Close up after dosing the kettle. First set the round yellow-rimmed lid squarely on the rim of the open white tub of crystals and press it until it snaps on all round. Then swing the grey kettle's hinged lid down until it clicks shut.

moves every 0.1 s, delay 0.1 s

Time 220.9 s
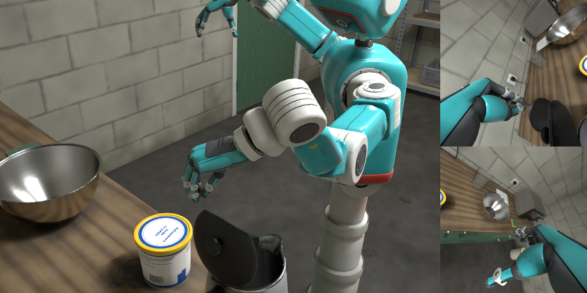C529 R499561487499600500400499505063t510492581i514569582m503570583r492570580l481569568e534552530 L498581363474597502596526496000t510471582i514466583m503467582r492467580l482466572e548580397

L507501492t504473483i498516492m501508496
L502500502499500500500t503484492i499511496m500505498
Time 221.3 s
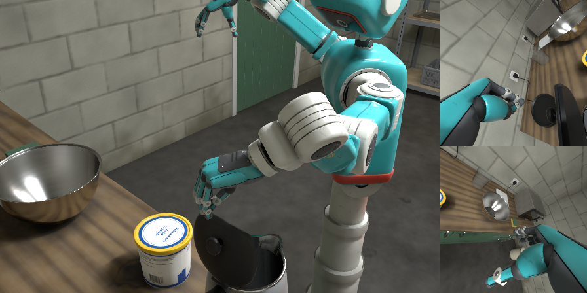C529 R499561487499600500400499505063t510492581i514569582m503570583r492570580l481569568e534552530 L498581362474597501596526496000t508468581i514468582m502467583r492468580l482466572e549578397

Lt501498499
Li500501500m500501500
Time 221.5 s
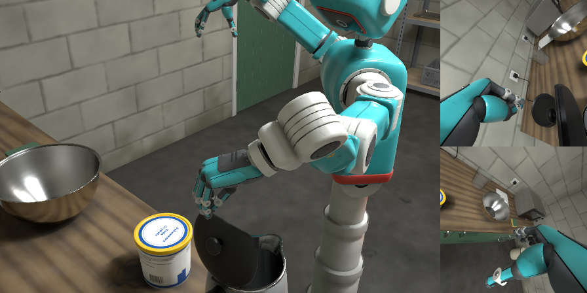C529 R499561487499600500400499505063t510492581i514569582m503570583r492570580l481569568e534552530 L498581362474597501596526496000t508470581i514469582m502467582r492468580l482466572e549578397

L502506503t501496499
L502516503i501501500
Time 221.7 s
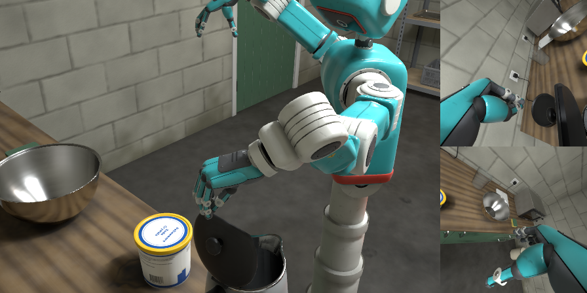C529 R499561487499600500400499505063t510492581i514569582m503570583r492570580l481569568e534552530 L498583362474597501596526496000t508470581i514468583m502467583r492468580l482466572e549579396

L503522503
L504524504t501498499
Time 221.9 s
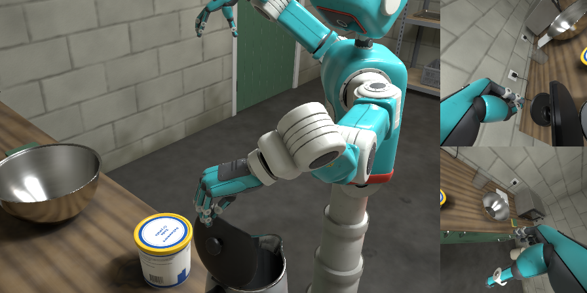C529 R499561487499600500400499505063t510492581i514569582m503570583r492570580l481569568e534552530 L498588362474597501596526496000t509469581i516468583m502467583r492468580l482466572e550584396

L506520507i499501499
L509512511m501502499
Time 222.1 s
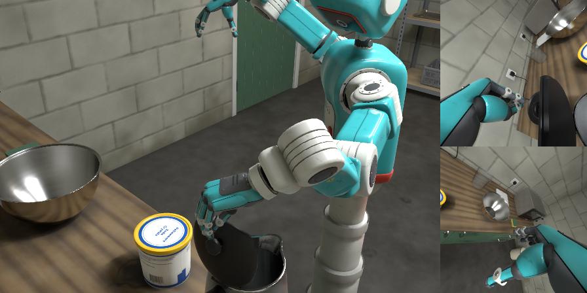C529 R499561487499600500400499505063t510492581i514569582m503570583r492570580l481569568e534552530 L499592363474596501596526496000t509470581i515468582m502467583r492468580l482466572e552590395

L512506515t501497499
L514505517500500501500i500501500
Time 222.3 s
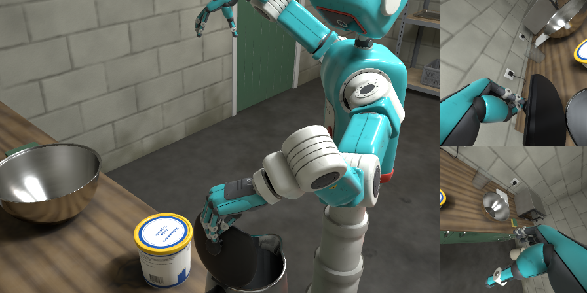C529 R499561487499600500400499505063t510492581i514569582m503570583r492570580l481569568e534552530 L501593366474596501596526496000t508470581i515469582m503467583r492468580l482466572e554595395

L516506519500499501500t501496499
L518507521500498502500
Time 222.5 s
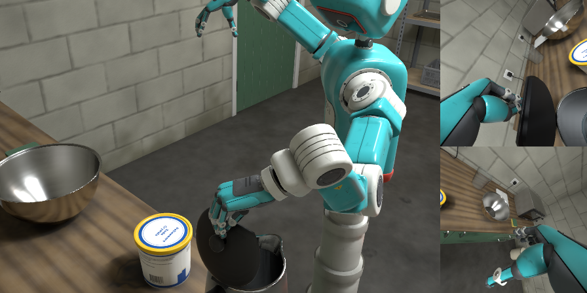C529 R499561487499600500400499505063t510492581i514569582m503570583r492570580l481569568e534552530 L504594369473596500596527496000t509470581i515468583m503467583r492468580l482466572e556600395

L518512521500497503500t500497499
L517520520500496505500t500498499e513534512
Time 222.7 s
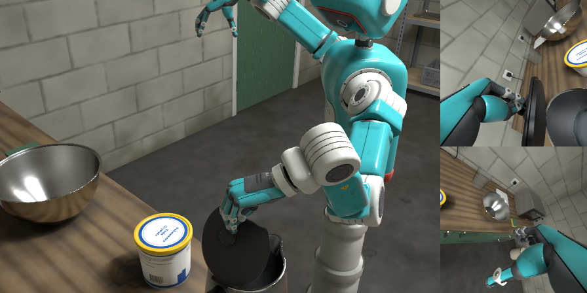C529 R499560487499600500400499505063t510492581i514569582m503570583r492570580l481569568e534552530 L508596373470596500596530498000t509470581i515468583m503469582r492468580l482466572e557607397

L514525516500496505500
L510527511500497504500
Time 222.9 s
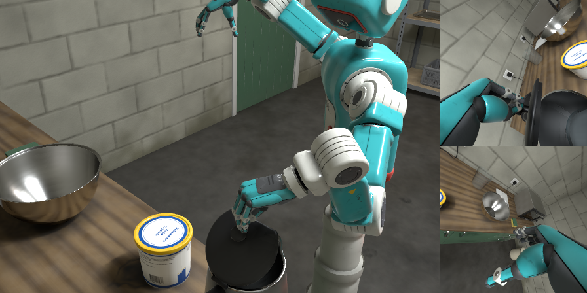C529 R500560487499600500400499505063t510492581i514569582m503570583r492570580l481569568e534552530 L511601377467594499594533501000t509471581i515468583m503471580r492468580l482466572e561614400

L505523507501498502500t500496498
L503517505501499501500
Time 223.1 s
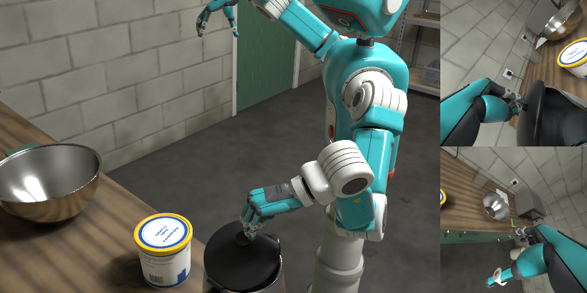C529 R499561487499600500400499504063t510492581i514569582m503570583r492570580l481569568e533552530 L512606379465594499594535503000t510471581i515468583m503471581r492468580l482466572e562619403

L502512503
L502509503
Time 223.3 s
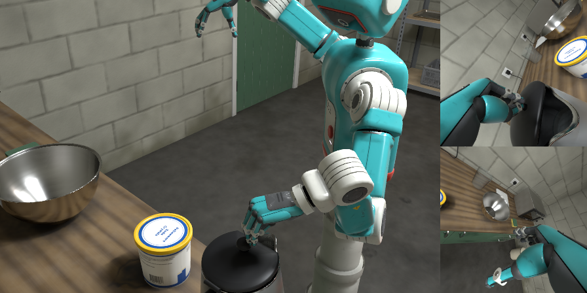C529 R499561487499600501400499504063t510492581i514569582m503570583r492570580l481569568e533552530 L513608379465594499593535504000t510472581i515468583m503472580r492468580l482466572e563621405

L501509503m499497502
L499511502500500500500
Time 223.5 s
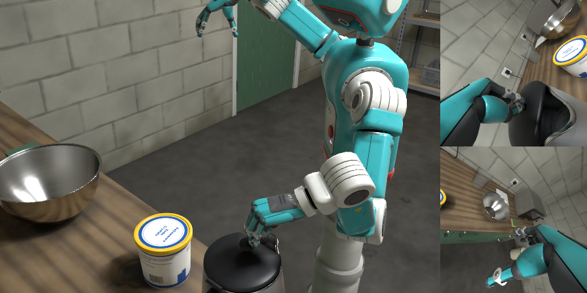C529 R500560487499600500400499504063t510492581i514569582m503570583r492570580l481569568e533552530 L514609380464593498593536504000t510471581i515468583m503473579r492469580l482466572e564622406

L498511500
Lt500492497i499504498m499495503r500503500l501504500
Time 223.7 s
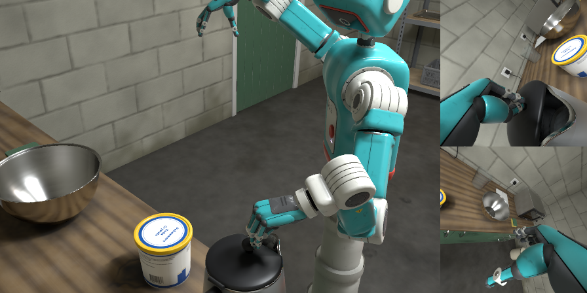C529 R500560488498600500400498505063t510492581i514569582m503570583r492570580l481569568e533552530 L515610380464593498593536504000t510471581i515468583m503474578r492468580l482466572e564623407

Li499505498
Lt500491498m499495504r500503500
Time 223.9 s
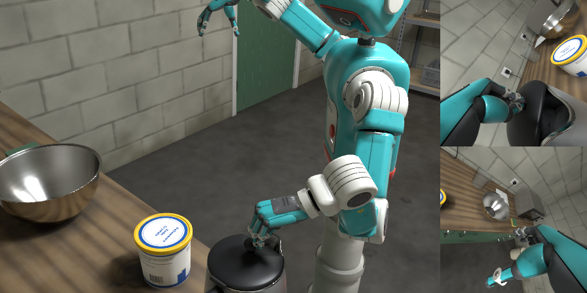C529 R500560488498600500400498505063t510492581i514569582m503570583r492570580l481569568e533552530 L515611380464593498593536504000t510470581i516468583m503474578r492470580l482469573e564623407

L495506498i498505498
L497497499t500497499i498502499m499492505r499497501l498497501
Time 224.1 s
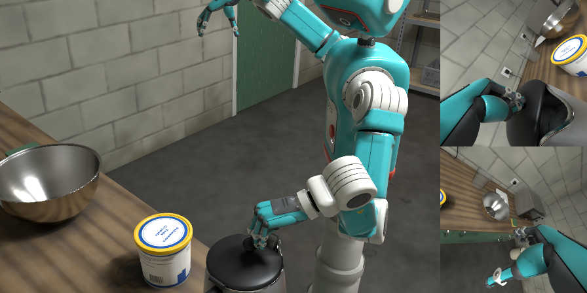C529 R500560488498600500400498505063t510492581i514569582m503570583r492570580l481569568e533552530 L515611380464593498593536504000t510468581i516467583m503474579r492472580l483470572e564623407

L501481499t499515503i499488502m498479507r497481504l495486502e502488488
L505467499t499533502i500472501m499463505r497467502l497468498e508478479
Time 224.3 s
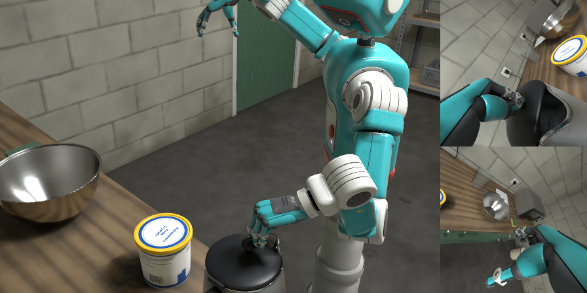C529 R499561487499600500400499505063t510492581i514569582m503570583r492570580l481569568e533552530 L514608380465594498593535504000t510471582i515465583m502467582r490466582l480466574e565621405

L510460501t500537499i501468499m500464501r501465498l501466494e512472475
L514458503t500526497i498475497r502480498l502478495e512470477
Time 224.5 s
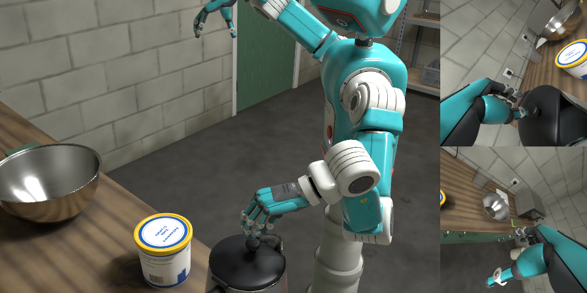C529 R498561486499600501400499505063t510492581i514569582m503570583r492570580l481569568e533552530 L516600379465594499594535504044t510495584i516443585m502441585r489441583l479444573e567616399

L513458504m501490498r503489497l502490496e508468480
L509467503l501494497e502475487
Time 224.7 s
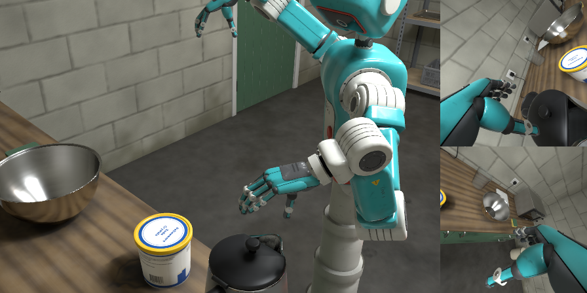C529 R499560487499600500400499505063t510492581i514569582m503570583r492570580l481569568e534552530 L519591380465594498593535504063t510506581i514432582m502432583r491433581l481435570e569609395

L504484502r501497499
hold
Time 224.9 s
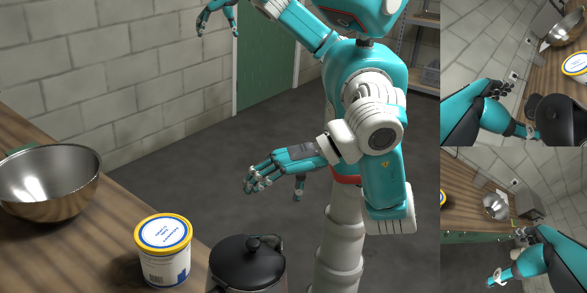C529 R499561487499600500400499505063t510492581i514569582m503570583r492570580l481569568e534552530 L519587380465594499593535504063t510508581i514431582m503431583r492430580l481432568e569606394

hold
hold
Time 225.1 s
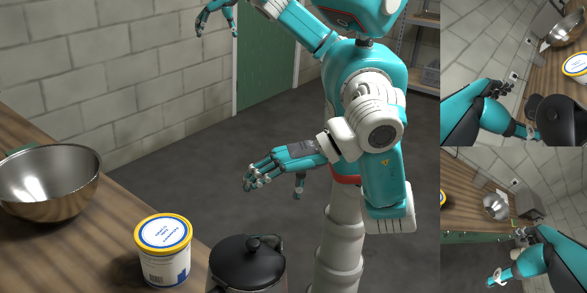C529 R499561487499600500400499505063t510492581i514569582m503570583r492570580l481569568e534552530 L519587380465594499593535504063t510508581i514430582m503431583r492430580l482431568e569606394

L502499501
hold
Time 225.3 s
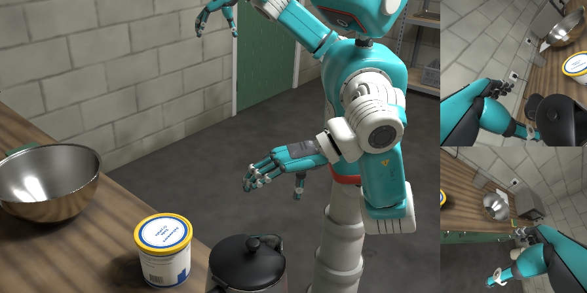C529 R499561487499600500400499505063t510492581i514569582m503570583r492570580l481569568e534552530 L519587380465593499593535504063t510508581i514430582m503431583r492430580l482431568e569606394

hold
hold
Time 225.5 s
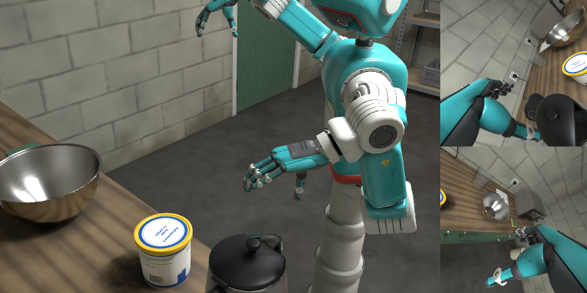C529 R499561487499600500400499505063t510492581i514569582m503570583r492570580l481569568e534552530 L519587380465593499593536504063t510508581i514430582m503431583r492430580l482431568e569606394

hold
hold
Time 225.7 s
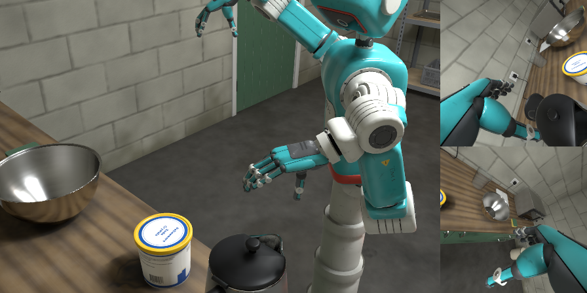C529 R499561487499600500400499505063t510492581i514569582m503570583r492570580l481569568e534552530 L519587380465593499593535504063t510508581i514430582m503431583r492430580l482431568e569606394

hold
hold
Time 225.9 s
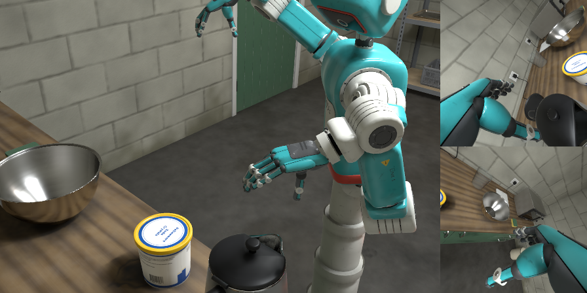C529 R499561487499600500400499505063t510492581i514569582m503570583r492570580l481569568e534552530 L519587380465593499593536504063t510508581i514430582m503431583r492430580l482431568e569606394

hold
hold
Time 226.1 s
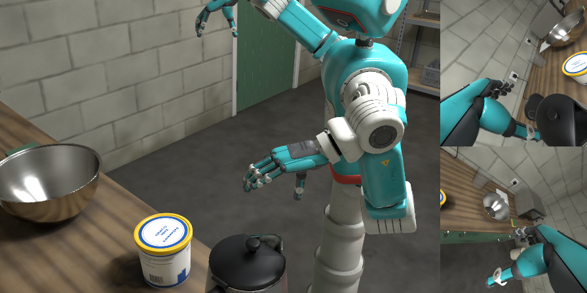C529 R499561487499600500400499505063t510492581i514569582m503570583r492570580l481569568e534552530 L519587380465593499593536504063t510508581i514430582m503431583r492430580l482431568e569606394

hold
hold
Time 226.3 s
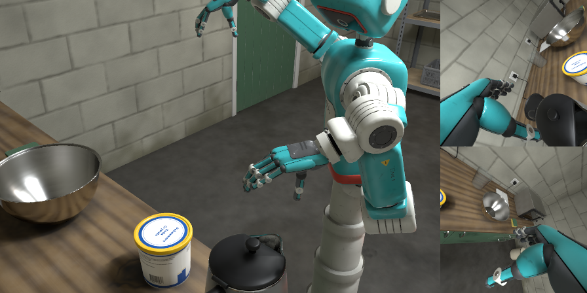C529 R499561487499600500400499505063t510492581i514569582m503570583r492570580l481569568e534552530 L519587380465593499593535504063t510508581i514430582m503431583r492430580l482431568e569606394

hold
hold
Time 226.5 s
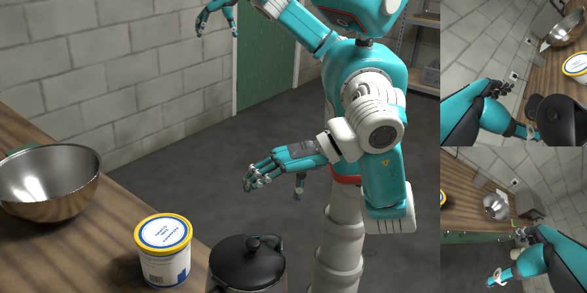C529 R499561487499600500400499505063t510492581i514569582m503570583r492570580l481569568e534552530 L519587380465593499593536504063t510508581i514430582m503431583r492430580l482431568e569606394

hold
hold
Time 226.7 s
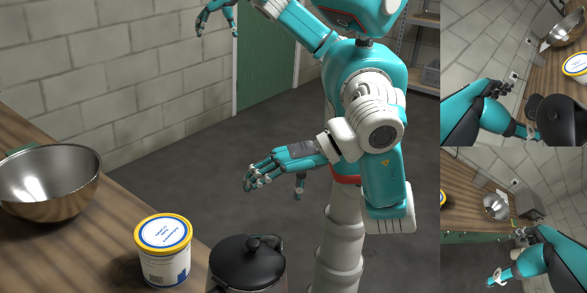C529 R499561487499600500400499505063t510492581i514569582m503570583r492570580l481569568e534552530 L519587380465593499593536504063t510508581i514430582m503431583r492430580l482431568e569606394

done
